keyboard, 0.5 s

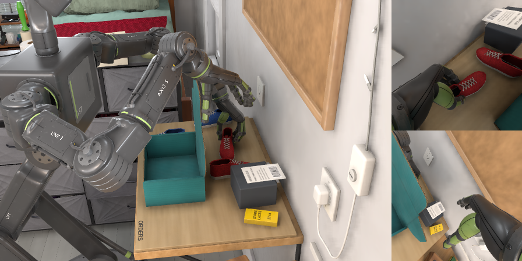R 51 499 941, 13 99 -5, 81 -8 58, 96, tips 15 -12 123, 21 106 124, 4 106 125, -13 107 122, -28 104 102. L 80 785 1265, -24 94 -23, -96 -20 19, 32, tips 16 -21 124, 21 -68 125, 4 -69 125, -13 -68 122, -27 -64 109. Base. Camera 836, -2 51 86, 100 4 0

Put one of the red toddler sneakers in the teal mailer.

L> a6 r61 w17 k1 l1 x18 index 0 2 0 middle 0 2 0 ring 0 -1 0
